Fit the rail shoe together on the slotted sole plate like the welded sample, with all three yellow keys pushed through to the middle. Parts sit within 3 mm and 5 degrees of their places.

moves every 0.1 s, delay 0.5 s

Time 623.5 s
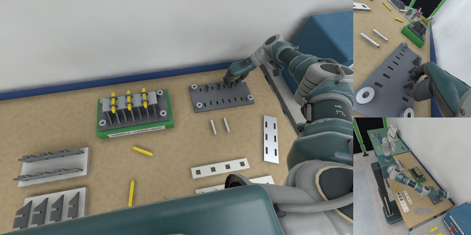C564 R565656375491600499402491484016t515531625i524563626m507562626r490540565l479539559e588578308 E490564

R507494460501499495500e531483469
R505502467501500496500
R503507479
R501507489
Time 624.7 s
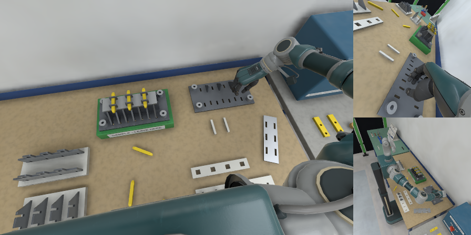C564 R569648356499600500401500484016t515532625i524563626m507562625r490540566l478539559e608567291 E490564

B459541501
B454545501
B453548501
B454547500
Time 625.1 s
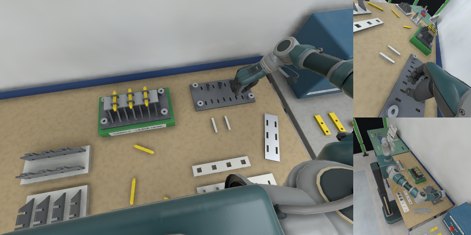C564 R568649355499600500401499484016t515532625i524563626m507562625r490540566l478539559e607567290 E490564

B457544501
B461539501
B468532501
B477523500
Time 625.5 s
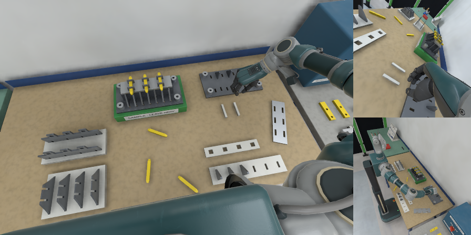C564 R569648356499600500401500484016t515532625i524563626m507562625r490540566l478539559e608567291 E490564

B487513500
hold
hold
hold
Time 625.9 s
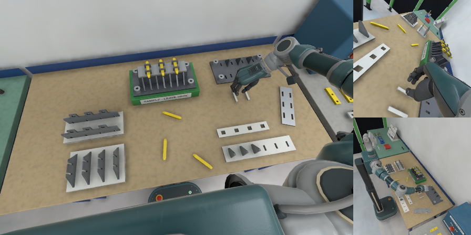C564 R569648357500600500401500484016t515532625i524563626m507562625r490540566l478539559e609567293 E490564

hold
hold
hold
R499499498500500499500
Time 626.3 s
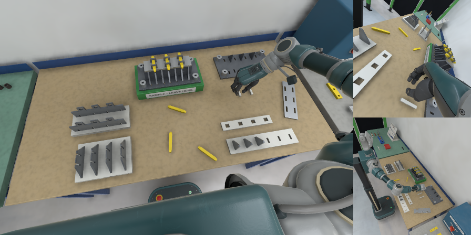C564 R569648357499600500401499484016t515532625i524563626m507562625r490540566l478539559e608567292 E490564

R500500499
hold
hold
hold
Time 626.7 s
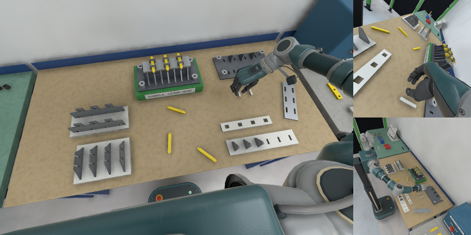C564 R569648356499600500401499484016t515532625i524563626m507562625r490540566l478539559e608567291 E490564

hold
R499498499e500503500
Re501505499
Re502507499
Re502508498
Re503510498
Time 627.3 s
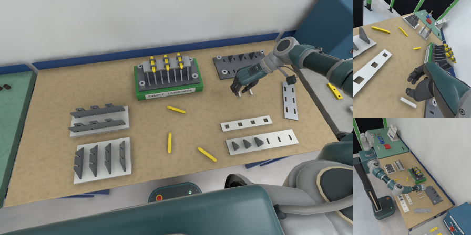C564 R569648356500600500401500484016t515532625i524563626m507562625r490540566l478539559e608567292 E490564

R499498499e503512498
Re503514497
Re503514497
Re503515497
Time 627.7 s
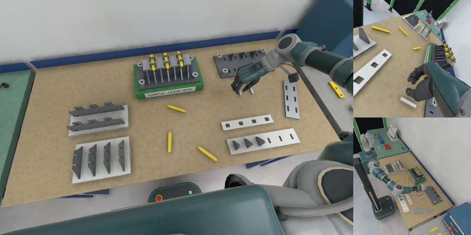C564 R569644356500600500401500484016t515532625i524563626m507562625r490540566l478539559e609565291 E490564

Re503517497
R499498500e502517497
Re502515498
Re502515499
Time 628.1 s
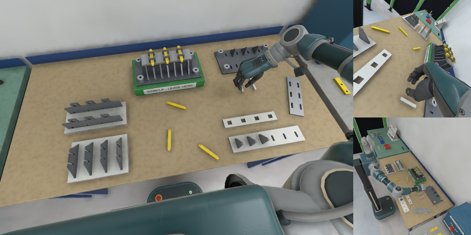C564 R569636356500600500401500484016t515532625i524563626m507562625r490540566l478539559e611562289 E490564

Re502517498
Re502518498
R499500499e501516499
Re500513500
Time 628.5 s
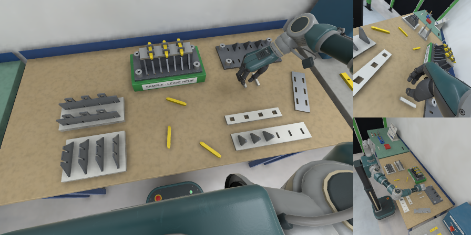C564 R569628356500600500401500484016t515532625i524563626m507562625r490540566l478539559e612560288 E490564

Re500511500
Re500510500
Re500508500
Re500505500
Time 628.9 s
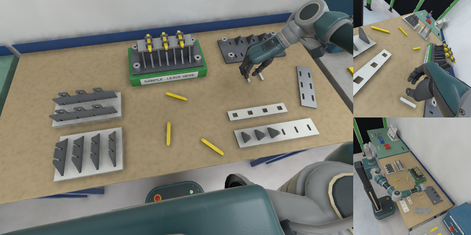C564 R569619356500600500401501484016t515532625i524563626m507562625r490540566l478539559e613556287 E490564

hold
hold
hold
hold
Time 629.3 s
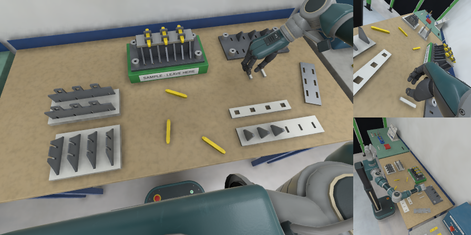C564 R569614356500600500401501484016t515532625i524563626m507562625r490540566l478539559e613556286 E490564

hold
hold
Re500494501
Re500490501
Re500489501
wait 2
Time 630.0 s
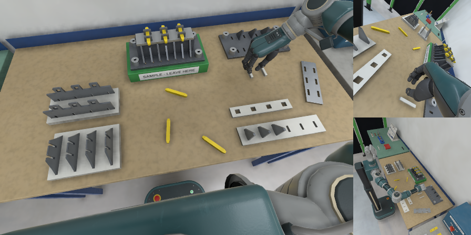C564 R569613356501600500401501484016t515532625i524563626m507562625r490540566l478539559e613556286 E490564

hold
R499494497e501496499
R500489493e503495495
R503487484500500501500e508496486
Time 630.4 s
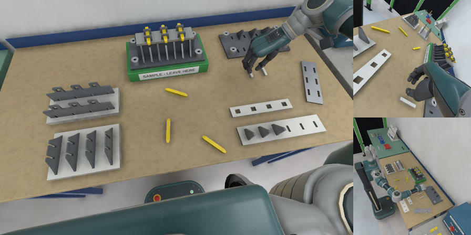C564 R569613356500600500401500484016t515532625i524563626m507562625r490540566l478539559e613552287 E490564

R506490473t500499500m500501500e512498476
R508494463500500502500
R510497455500500502500i500501500
R511500450499500502500
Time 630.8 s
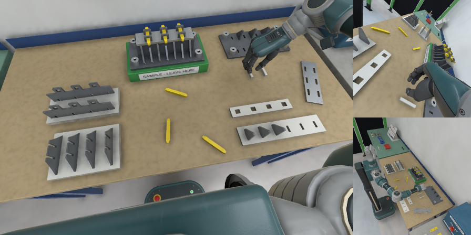C564 R569612356500600500401500484016t515532625i524563626m507562625r490540566l478539559e613552287 E490564

R511499448499500502500
R511499447499500502500
R512499447499500503500t500499500m500501500
R511500449e505500450
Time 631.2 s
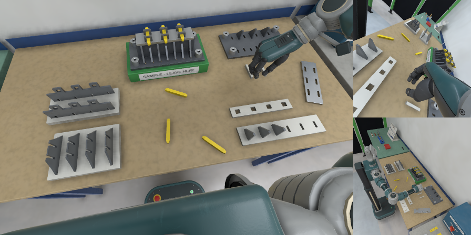C564 R572609342498600500401498484017t515531625i524563626m507563626r490540566l478539559e620550273 E490564

R511501452499500502500e502501452
R509502459e499501459
R507503467499500502500i500501500e498499468
R504507478e499499480
